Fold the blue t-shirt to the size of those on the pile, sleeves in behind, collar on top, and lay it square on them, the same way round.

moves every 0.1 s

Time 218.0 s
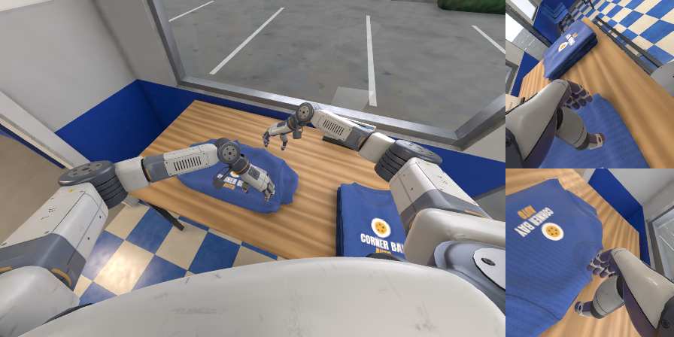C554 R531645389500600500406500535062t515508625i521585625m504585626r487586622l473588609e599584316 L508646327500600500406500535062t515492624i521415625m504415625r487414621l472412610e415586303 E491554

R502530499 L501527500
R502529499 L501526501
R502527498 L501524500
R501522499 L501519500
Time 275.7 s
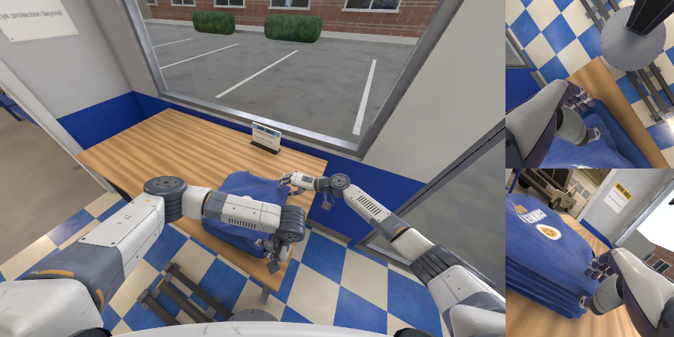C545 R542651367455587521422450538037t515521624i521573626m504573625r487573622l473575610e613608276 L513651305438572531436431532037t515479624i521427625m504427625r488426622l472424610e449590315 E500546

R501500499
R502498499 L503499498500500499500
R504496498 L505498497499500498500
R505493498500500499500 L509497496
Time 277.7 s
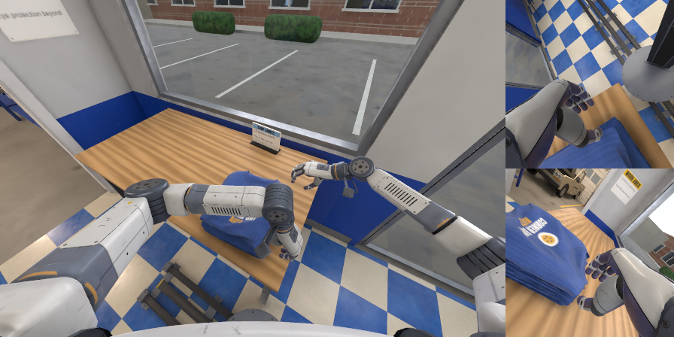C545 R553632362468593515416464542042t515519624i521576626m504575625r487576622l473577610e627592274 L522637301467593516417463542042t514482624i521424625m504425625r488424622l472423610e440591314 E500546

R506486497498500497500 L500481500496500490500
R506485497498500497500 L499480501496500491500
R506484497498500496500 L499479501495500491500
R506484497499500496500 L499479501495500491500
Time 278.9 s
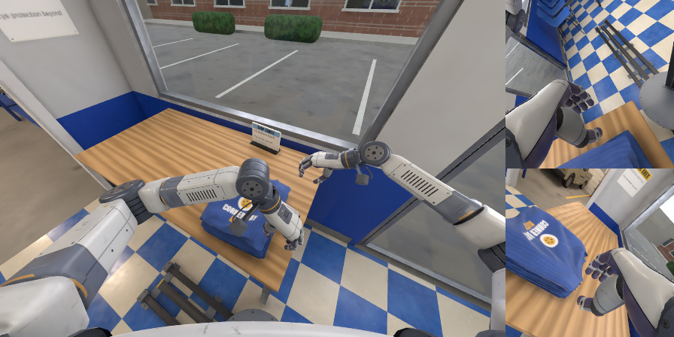C545 R558620359476596511414474543042t515519624i521576626m504575625r487576622l473577610e631584275 L522620301492600504411491544042t514482624i521424625m504425625r488424622l472423610e428591312 E500546

hold
hold
hold
L496500502
L492499505500499499500
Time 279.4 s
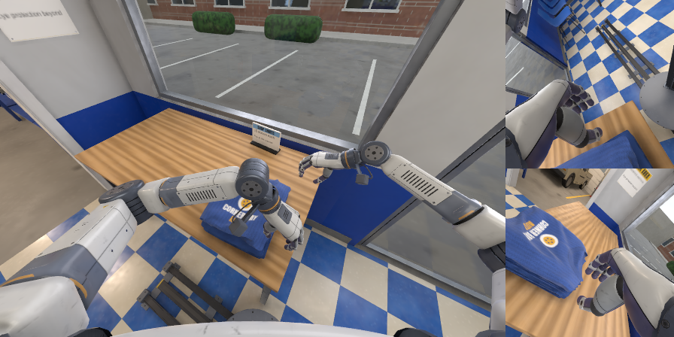C545 R558620359476596511414474543042t515519624i521576626m504575625r487576622l473577610e631584275 L522620301492600504411491544042t514482624i521424625m504425625r488424622l472423610e427591312 E500546

L486498509500497499500
L481497512499496499500
L476496516499495499500
L472495519499494498500
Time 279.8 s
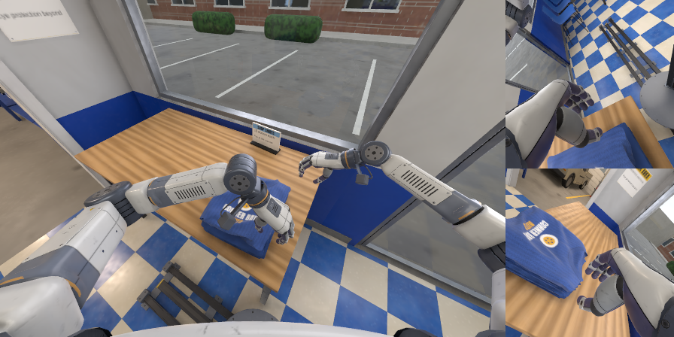C545 R558620359476596511414474543042t515519624i521576626m504575625r487576622l473577610e631584275 L516619305493600503409492540042t514482624i521424625m504425625r488424622l472423610e420590310 E500546

L467496521500493498500
L464496523500493498500
L462497524500493498500
L462497525499493498500
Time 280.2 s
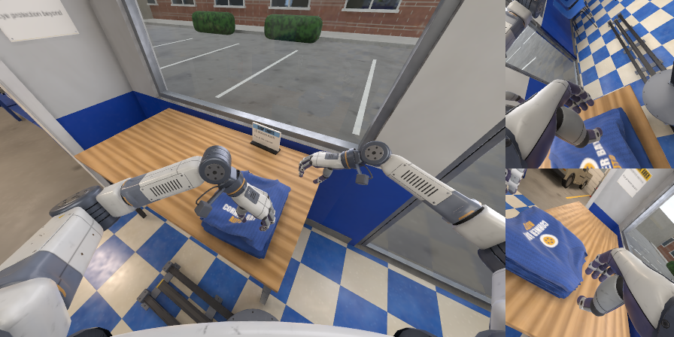C545 R559620359476596511414474543042t515519624i521576626m504575625r487576622l473577610e631584275 L503617313496600502405495532042t514482624i521424625m504425625r488424622l472423610e407588304 E500546

L462498526499492498500
L463498526499492498500
L463499525499492498500e473490482
L462499525499492498500
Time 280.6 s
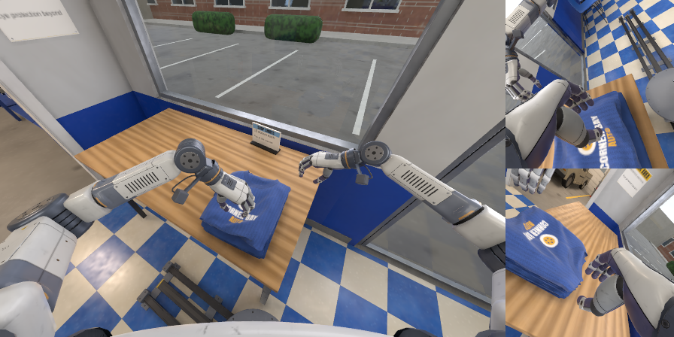C545 R558620359476596511414474543042t515519624i521576626m504575625r487576622l473577610e631584275 L489617323499600500402499522042t514482624i521424625m504425625r488424622l472423610e395586297 E500546

L462500525500492499500
L462500525500493499500
L463501525500493500500
L463502525500492500500
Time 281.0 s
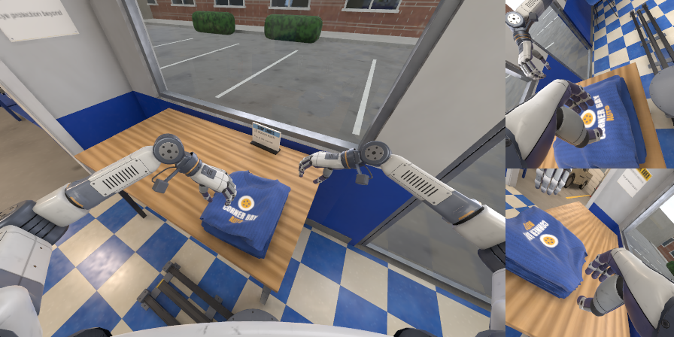C545 R559620359476596511414474543042t515519624i521576626m504575625r487576622l473577610e631584275 L475617332500600500401500512042t514482624i521424625m504425625r488424622l472423610e387583291 E500546

L463503525500492500500
L463504525500492500500
L464505525500493500500
L463505525500492501500
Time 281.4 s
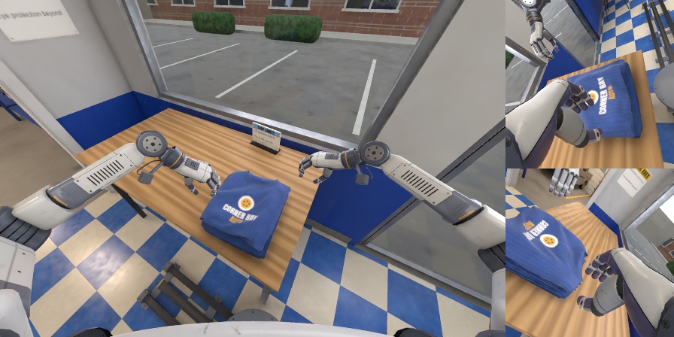C545 R559620359476596511414474543042t515519624i521576626m504575625r487576622l473577610e631584275 L461618342501600500400501502042t514482624i521424625m504425625r488424622l472423610e383581286 E500546

L463506526500492501500
L463507525500492501500
L466507524500493500500
L469506522500493500500
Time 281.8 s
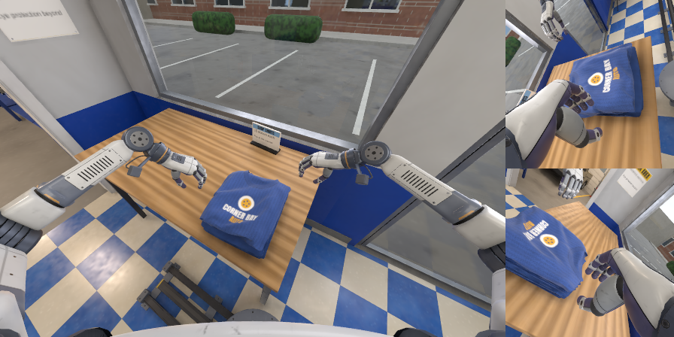C545 R558620359476596511414474543042t515519624i521576626m504575625r487576622l473577610e631584275 L448620351500600499400500492042t514482624i521424625m504425625r488424622l472423610e381580284 E500546

L474506519500494500500e498496499
L478506515501495500500
L483504511501497500500
L487503508501498501500
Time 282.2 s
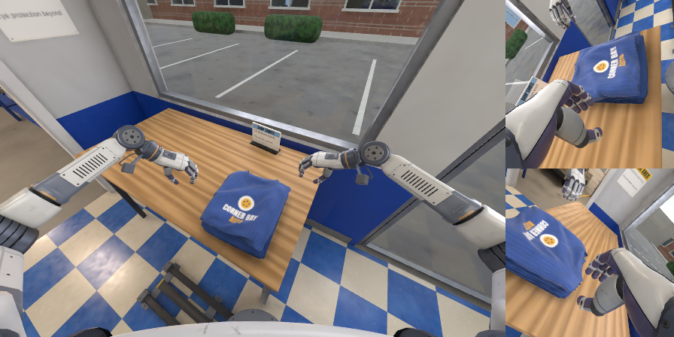C545 R559620359476596511414474543042t515519624i521576626m504575625r487576622l473577610e631584275 L440622357501600500401501486042t514482624i521424625m504425625r488424622l472423610e381580284 E500546

L493502505500499501500
hold
hold
hold
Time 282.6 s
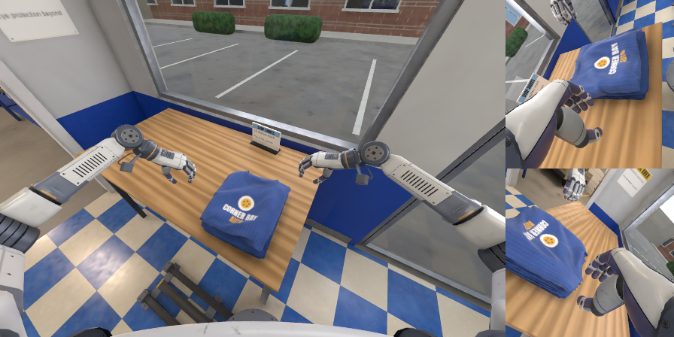C545 R558620359476596511414474543042t515519624i521576626m504575625r487576622l473577610e631584275 L437623359500600500401500484042t514482624i521424625m504425625r488424622l472423610e381580284 E500546

Lt501500500
Lt516495501i500489500m500495501r500499500
Lt541473493i502467496m500479503r499488501l499496499
Lt551452477i504445482m500446494r498466498l496485497
Lt534437461i505451476m501441485r496447487l492471489
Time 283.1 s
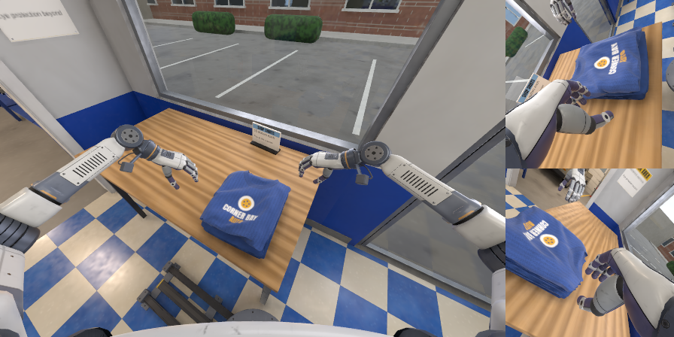C545 R558620359476596511414474543042t515519624i521576626m504575625r487576622l473577610e631584275 L437623359500600500401500484049t556457618i523389621m503398628r487409623l470417609e381580284 E500546

Lt496437455i503469477m501455480r496448477l490464480
Lt485460470i502487487r497468480l494475484
Lt488483487i501494494m500490491r499487488l497489491
Lt495495497m500492492l499494493
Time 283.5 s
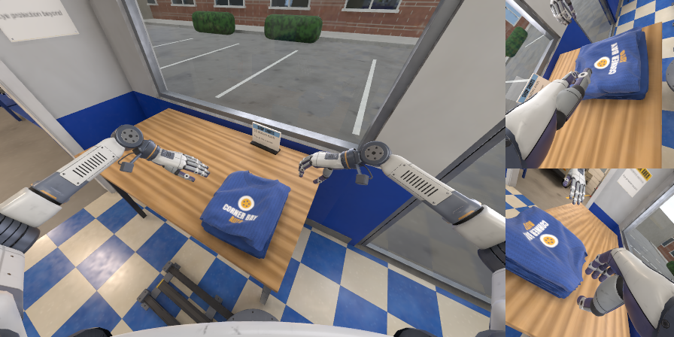C545 R558620359476596511414474543042t515519624i521576626m504575625r487576622l473577610e631584275 L437623359500600500401500484027t558397574i527357598m504352608r483357600l461382590e381580284 E500546

L501500500500499499500t498499500r500498497
L504502498501498498500
L509504495501496496500
L515507492503494494500
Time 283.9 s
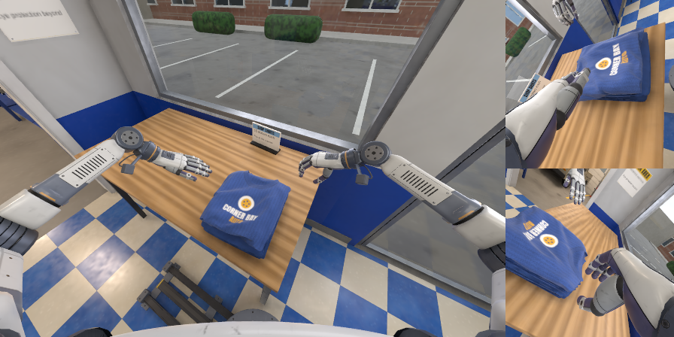C545 R558620359476596511414474543042t515519624i521576626m504575625r487576622l473577610e631584275 L439624358502600501402502482029t556396574i527356597m504347602r482355597l461377585e380580283 E500546

L520510490504491491500
L523514488505489489500
L524516488505488488500
L525518488505488487500
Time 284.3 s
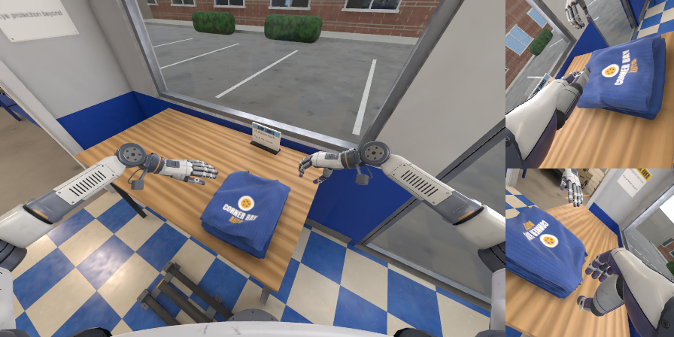C545 R558620359476596511414474543042t515519624i521576626m504575625r487576622l473577610e631584275 L447628354514599507406516470030t556396574i527356597m504347602r482355597l461377585e377584275 E500546

L524520489505488487500
L523522490505488487500
L521523491506488487500
L520523492506488487500
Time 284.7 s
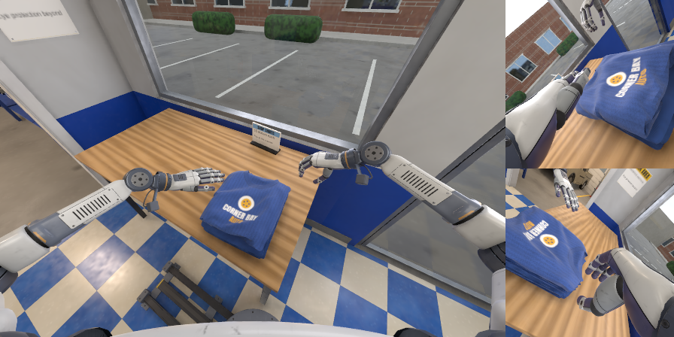C545 R558620359476596511414474543042t515519624i521576626m504575625r487576622l473577610e631584275 L456636351529594517416533457030t556396574i527356597m504347602r483355597l461377585e376589268 E500546

L518524492506488488500e501514484
L517525493505488489500
L516526494504489491500
R500500500 L515526496504491493500
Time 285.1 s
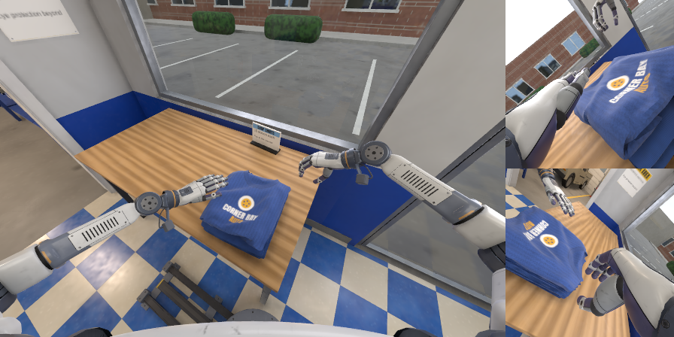C545 R558620359476596511414474543042t515519624i521576626m504575625r487576622l473577610e631584275 L463644349538588528429548448030t556396574i527356597m504347602r483355597l461377585e377594262 E500546

L513526497503492496500
L509522499503494497500
L506516499502496498500
L503508500501498499500
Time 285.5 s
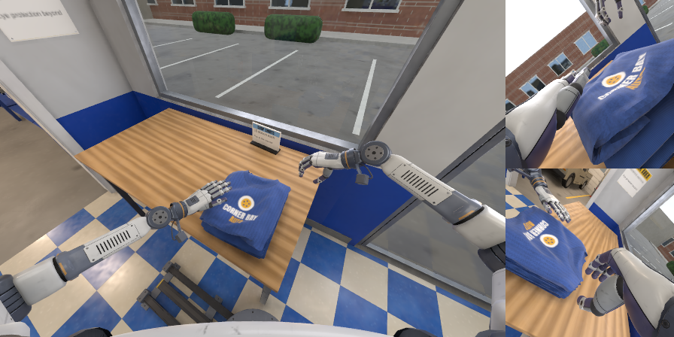C545 R558620359476596511414474543042t515519624i521576626m504575625r487576622l473577610e631584275 L467652348540585534436553444030t556396574i527356597m504347602r483355597l461377585e381601260 E500546

hold
L500500501
hold
hold
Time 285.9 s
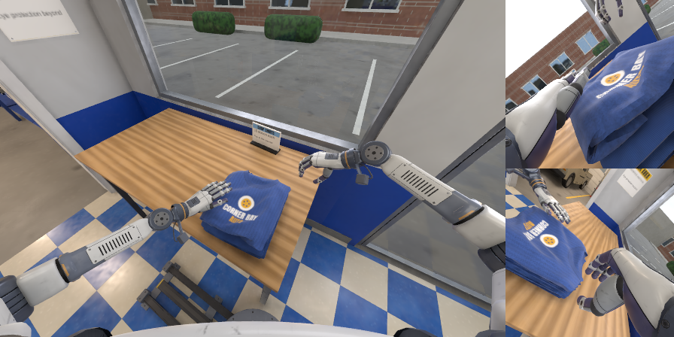C545 R558620359476596511414474543042t515519624i521576626m504575625r487576622l473577610e631584275 L467654348540585535437553444030t556396574i527356597m504347602r483355597l461377585e381601260 E500546

hold
L500501500
L500503500
L500506500
L500507500
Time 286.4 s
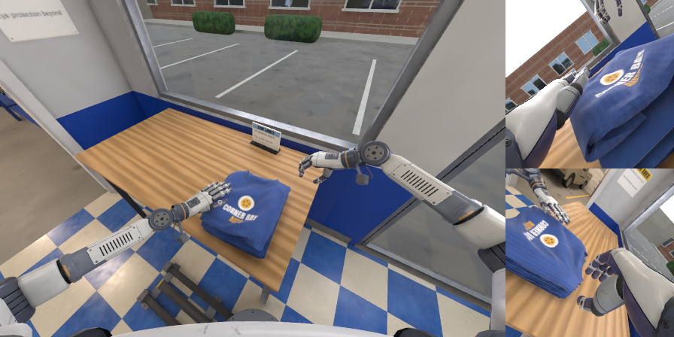C545 R558620359476596511414474543042t515519624i521576626m504575625r487576622l473577610e631584275 L467654348540585535436553444030t556396574i527356597m504347602r483355597l461377585e382603259 E500546

L500507500
L500507499
L500506500
L500507500
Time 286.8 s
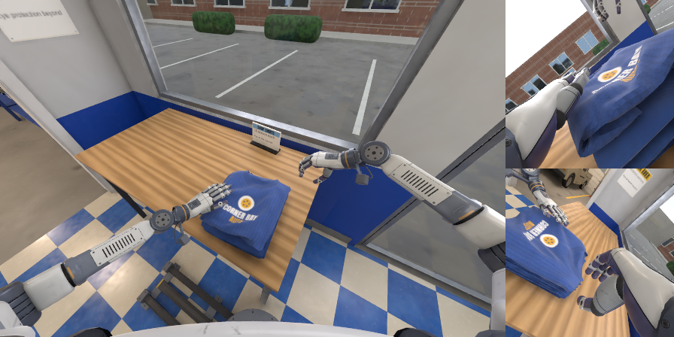C545 R558620359476596511414474543042t515519624i521576626m504575625r487576622l473577610e631584275 L468657348540585535437553444030t556396574i527356597m504347602r483355597l461377585e384605258 E500546

L500507500
L499507500
L500507500
L500507500
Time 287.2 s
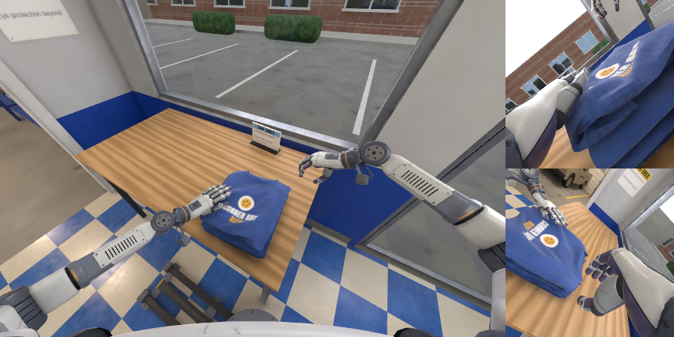C545 R558620359476596511414474543042t515519624i521576626m504575625r487576622l473577610e631584275 L467660348540585535437553444030t556396574i527356597m504347602r483355597l461377585e385608256 E500546

L500506500
L500506500
L500507500
L500507500
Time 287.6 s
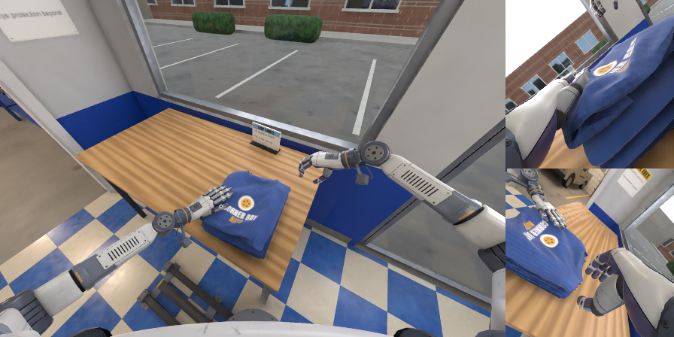C545 R558620359476596511414474543042t515519624i521576626m504575625r487576622l473577610e631584275 L468662348540585535437553444030t556396574i527356597m504347602r483355597l461377585e387610255 E500546

L500507500
L500506500
L500507500
L499507500
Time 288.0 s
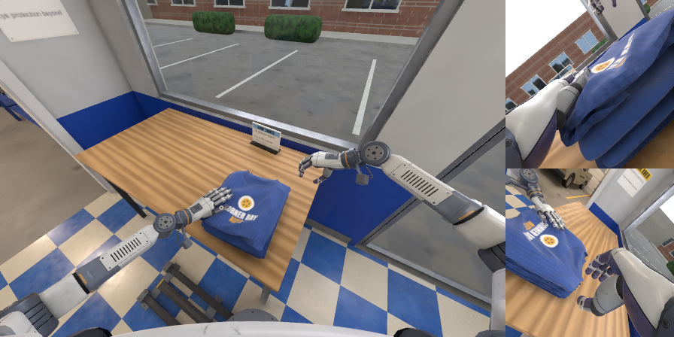C545 R558620359476596511414474543042t515519624i521576626m504575625r487576622l473577610e631584275 L467664348540585535437553444030t556396574i527356597m504347602r483355597l461377585e389613254 E500546

L500507499
L500506500
L500507500
L500507500
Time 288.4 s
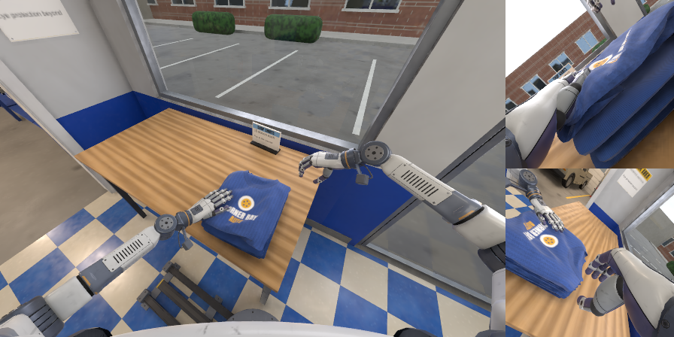C545 R558620359476596511414474543042t515519624i521576626m504575625r487576622l473577610e631584275 L467667348540585535437553444030t556396574i527356597m504347602r483355597l461377585e391615253 E500546

L500507500
L500507500
L500507500t499500501
L500508500
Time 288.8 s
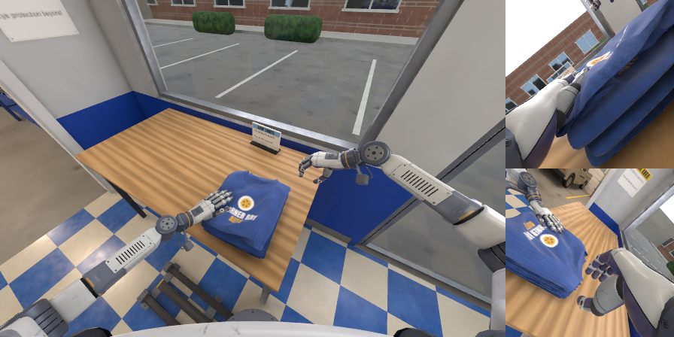C545 R558620359476596511414474543042t515519624i521576626m504575625r487576622l473577610e631584275 L467669348540585535437553444029t556396574i527356597m504346602r482355597l461377585e393617252 E500546

L500508500
L500509500
L499510500t501500500
L500500501r500501501
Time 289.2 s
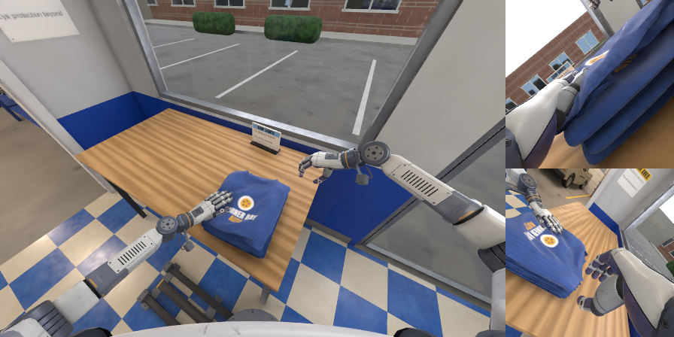C545 R558620359476596511414474543042t515519624i521576626m504575625r487576622l473577610e631584275 L467670349540585535437553444029t556396574i527356597m504346602r482355597l461377585e394618252 E500546

L499500500t501501501
hold
hold
Lt499500501
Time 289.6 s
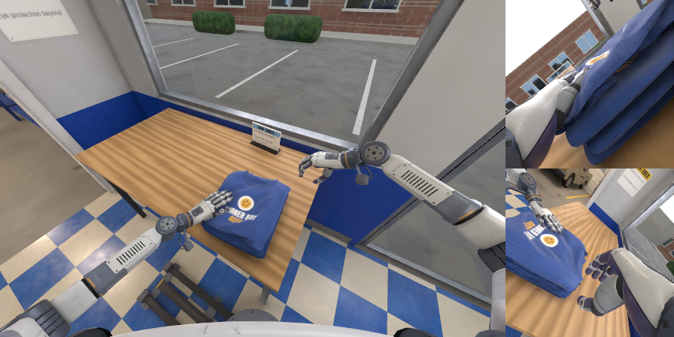C545 R558620359476596511414474543042t515519624i521576626m504575625r487576622l473577610e631584275 L467670348540585535437553444030t557396574i527356597m504346602r483355597l461377585e393617252 E500546

L500502500
Lt500501501
Lt499501501
hold
hold
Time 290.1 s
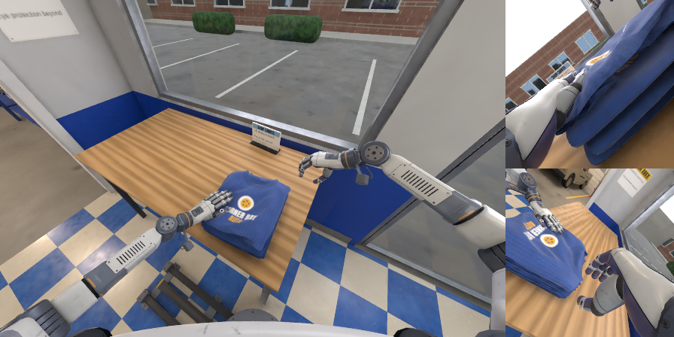C545 R558620359476596511414474543042t515519624i521576626m504575625r487576622l473577610e631584275 L467670348540585535437553444030t554396575i527356597m504346602r483355597l461377585e393617252 E500546

hold
Lr499500501
L500501499
L500497499t502500500
L500492499r500499499
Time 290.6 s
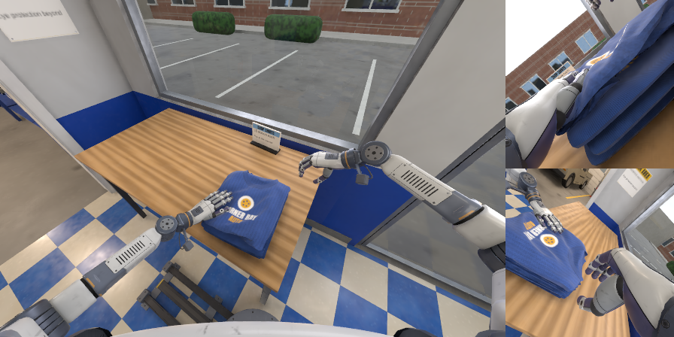C545 R558620359476596511414474543042t515519624i521576626m504575625r487576622l473577610e631584275 L467669348540585535437553443030t555396575i527356597m504346602r482355598l461377585e393617252 E500546

L500487500501500500500
L500482500r500498498
L501477500
L500475501
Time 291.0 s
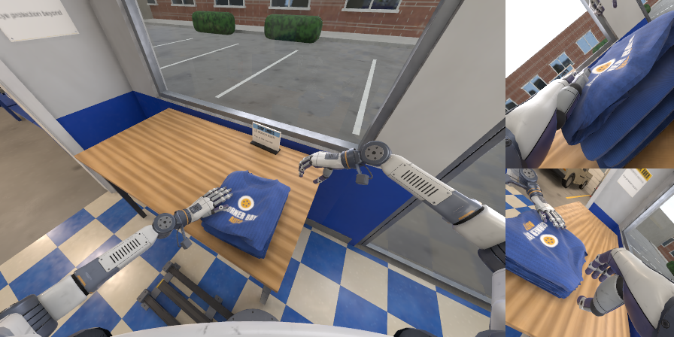C545 R558620359476596511414474543042t515519624i521576626m504575625r487576622l473577610e631584275 L467662348540585535437553444030t556396575i527356597m504346602r482354597l461377585e389612253 E500546

L500476500
L500479501500501501500e484477513
L500481500e485476514
L497483501499503502500e487478513
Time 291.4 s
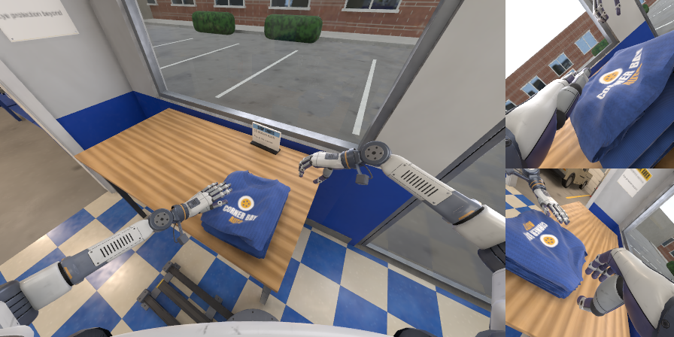C545 R558620359476596511414474543042t515519624i521576626m504575625r487576622l473577610e631584275 L467655348539585535436553444030t556396575i527356597m504346602r482354597l461377585e383604258 E500546

L494485502498503503500e490483509
L490485503497504503500e492486506
L486484504497504503500
L482485505497504503500
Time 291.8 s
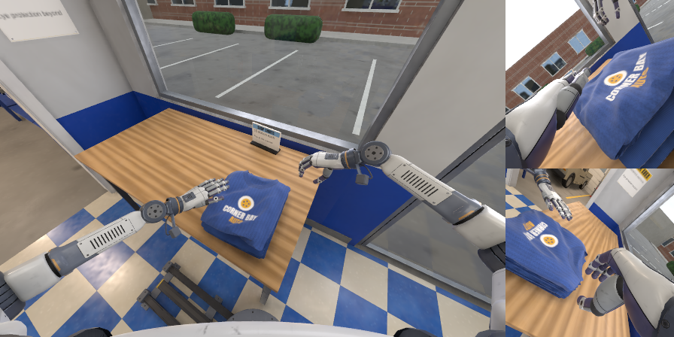C545 R558620359476596511414474543042t515519624i521576626m504575625r487576622l473577610e631584275 L463649349537588530431548446030t556396575i527356597m504346602r482354597l461377585e379598261 E500546

L480487506498504503500
L477489506498504503500
L474489507498504503500
L471490507497504504500
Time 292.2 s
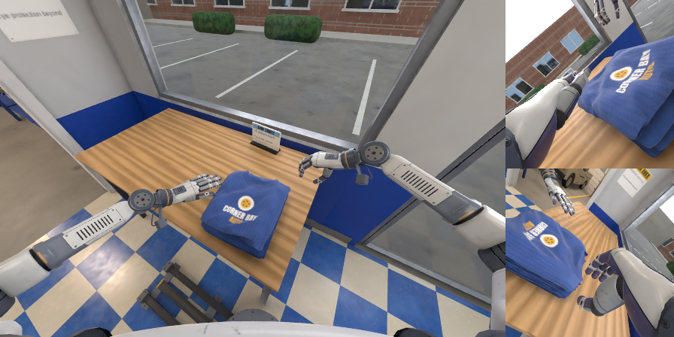C545 R558620359476596511414474543042t515519624i521576626m504575625r487576622l473577610e631584275 L455645351535590526427544448030t556396575i527356597m504346602r482354597l461377585e377594260 E500546

L470492508497504503500
L470494508498504503500
L473496507498503502500
L477498505498502502500
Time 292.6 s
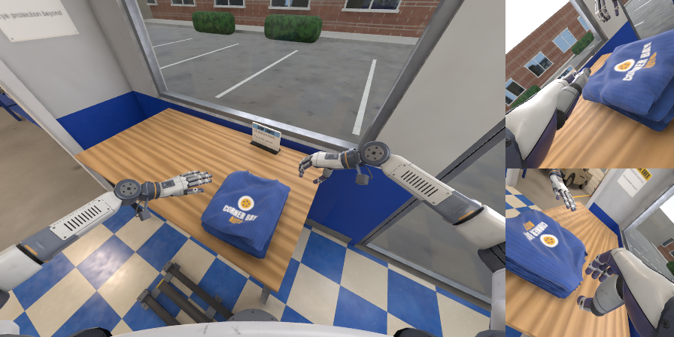C545 R558620359476596511414474543042t515519624i521576626m504575625r487576622l473577610e631584275 L443642354533592522422539451030t556396575i527356597m504346602r482354597l461377585e376592261 E500546

L483499504498502502500
L488500503
hold
hold
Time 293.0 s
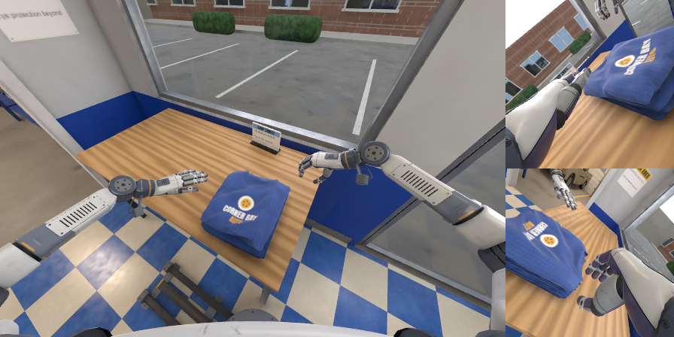C545 R558620359476596511414474543042t515519624i521576626m504575625r487576622l473577610e631584275 L439642355532593520421538452030t556396575i527356597m504346602r482354597l461377585e375591261 E500546

L500500500
hold
hold
hold
hold
L500500501
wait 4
Rt512506501i500509500m500504501
Rt539525494i501528497m500515503r500510501l499503499
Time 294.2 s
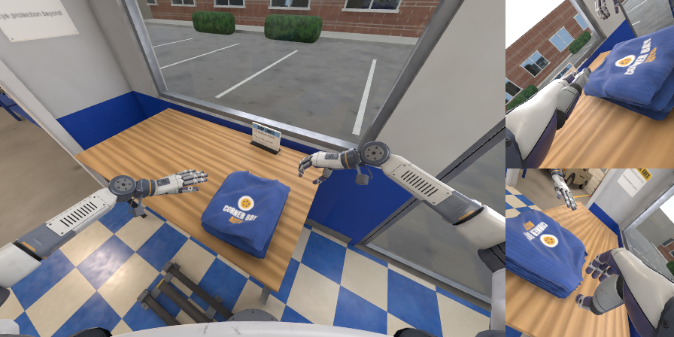C545 R558620359476596511414474543043t523522625i521582626m504578626r487577622l473578610e631584275 L439642355532593520421538452030t556396575i527356597m504346602r482354597l461377585e375591261 E500546

Rt551546479i504551485m500549497r498530500l496511498
Rt538560462i504548479m500566481r497549490l491530489
Rt502562455i503531481m501551479r496550480l490535483
Rt487541470i502514488m501527481l493526484
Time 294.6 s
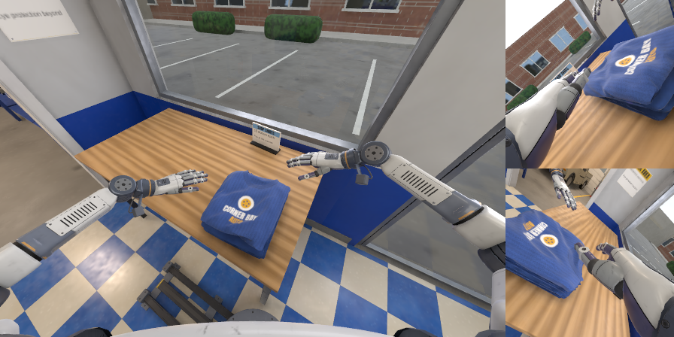C545 R558620359476596511414474543033t567593582i526635605m504646610r483633609l463611596e631584275 L439642355532593520421538452030t556396575i527356597m504346602r482354597l461377585e375591261 E500546

Rt490518485i501509491m500510490l497513490
Rt493506496i501507493m500505494r499508491l498507493
Rt496502500l499504495 L501500500
R498501499500501500500t496501501 L503500502
